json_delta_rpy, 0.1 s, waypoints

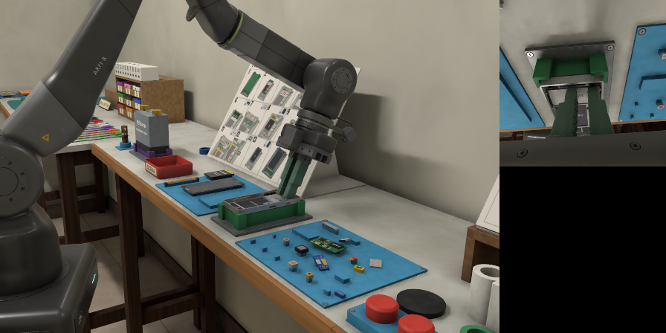R 533 66 46, -39 -17 -91, 39 -92 0, 11. Camera 340 -779 333, 14 95 -27, 99 -14 0

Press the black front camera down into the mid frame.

{"arm": {"position": {"x": 2.6, "y": 0.7, "z": -0.7}, "rotation": {"roll": -0.5, "pitch": 0.6, "yaw": 0.0}}}
